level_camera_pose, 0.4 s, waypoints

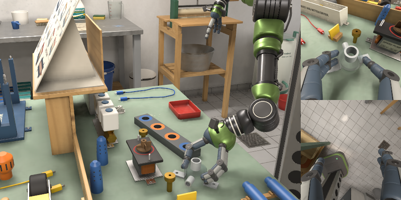R 333 376 1799, -13 99 11, 51 -3 86, 126, tips 0 -75 146, 12 74 147, -12 74 147. L 123 519 744, -61 58 -54, -66 0 75, 56, tips 0 36 145, 12 -37 147, -12 -37 146. Base. Camera 548, 0 39 92, 100 -1 0
R583594700487599511551497586126t500500500i500500500m500500500 L531630436439558446434500575056t500500500i500500500m500500500 B500500500

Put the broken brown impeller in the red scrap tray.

R583594700487598511551497586126 L533615439439564454440500580067t500506501i500495500m500496500
